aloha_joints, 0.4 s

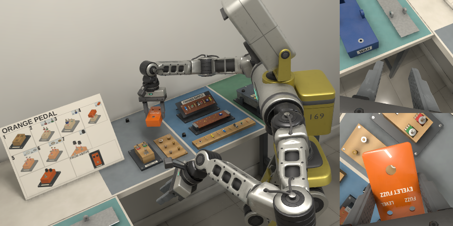R joints 69 40 -55 85 -101 102 -44, 510 -216 143, 1 17 -98, 99 -12 -1, 59. L joints 83 84 -90 137 -136 55 60, 438 277 162, 73 -10 -68, -14 -99 0, 39. Torso joints 431. Base. Camera 255 1098 982, 12 -84 -53, -99 -6 -14
[1.441, 1.472, -1.573, 2.399, -2.371, 0.966, 1.044, 0.36, 1.205, 0.699, -0.954, 1.487, -1.763, 1.786, -0.764, 0.54, 0.431, 0.000, 0.000, 0.000]

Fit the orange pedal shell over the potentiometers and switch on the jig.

[1.441, 1.472, -1.573, 2.400, -2.371, 0.966, 1.044, 0.36, 1.298, 0.433, -1.059, 1.177, -1.791, 1.771, -1.222, 0.45, 0.431, 0.000, 0.000, 0.000]
